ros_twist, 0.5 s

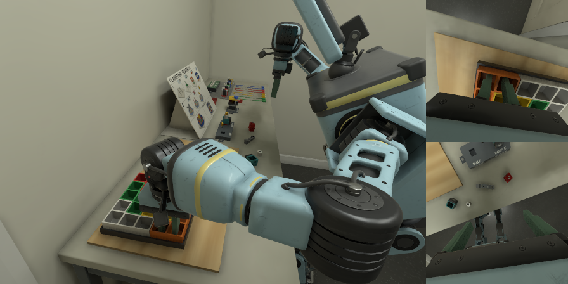R 330 -157 1039, 0 0 -100, 0 -100 0, 110. L 488 482 836, 0 0 -100, 99 17 0, 22. Base. Camera 297 796 1290, 25 -83 -49, -94 -32 6

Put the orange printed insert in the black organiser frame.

right_twist: {linear: {x: 0.000, y: 0.000, z: 0.000}, angular: {x: 0.00, y: 0.00, z: 0.00}}
right_gripper: {position: 0.110}
left_twist: {linear: {x: -0.010, y: 0.010, z: 0.072}, angular: {x: 0.00, y: 0.00, z: 0.00}}
left_gripper: {position: 0.022}
cmd_vel: {linear: {x: 0.000, y: 0.000}, angular: {z: 0.000}}
